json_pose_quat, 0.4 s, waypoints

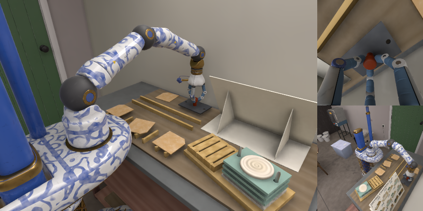R 675 -11 850, 0 0 -100, 95 31 0, 25, tips 0 -21 146, 18 10 146, -17 10 146. Base. Camera -169 -596 1360, 61 64 -47, 71 -71 -4
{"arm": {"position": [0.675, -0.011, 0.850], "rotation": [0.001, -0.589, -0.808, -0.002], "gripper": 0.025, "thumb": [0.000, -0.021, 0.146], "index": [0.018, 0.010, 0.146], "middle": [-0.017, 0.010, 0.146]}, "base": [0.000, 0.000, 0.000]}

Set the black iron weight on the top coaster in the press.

{"arm": {"position": [0.548, -0.076, 0.914], "rotation": [0.002, -0.602, -0.798, 0.001], "gripper": 0.010, "thumb": [0.000, -0.002, 0.136], "index": [-0.006, -0.005, 0.130], "middle": [0.008, -0.004, 0.130]}}
